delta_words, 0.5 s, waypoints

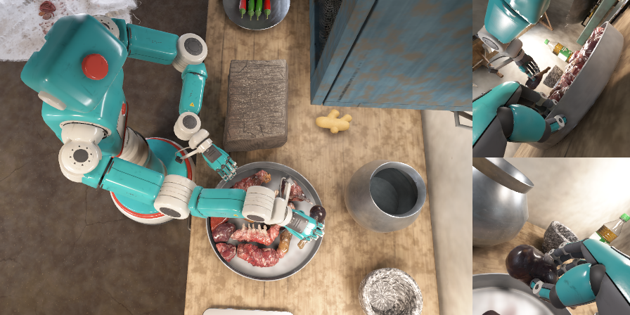R 164 852 88, 43 90 9, 76 -30 -58, 22, tips 11 17 82, 14 48 83, 2 49 82, -8 45 81, -18 45 72. L -34 937 210, 45 77 -46, -51 64 58, 0, tips 10 -26 81, 13 -36 84, 3 -36 83, -8 -39 80, -18 -40 72. Camera 1763, -1 96 27, 100 1 0

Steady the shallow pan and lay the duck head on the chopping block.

R left 2 up 13 away 6 close 17t501512496i500491498m501495499r500496499l500498500 L down 1 away 1 tipaway 0 close 1t502488495i499510496m500504498r500501499l499503499
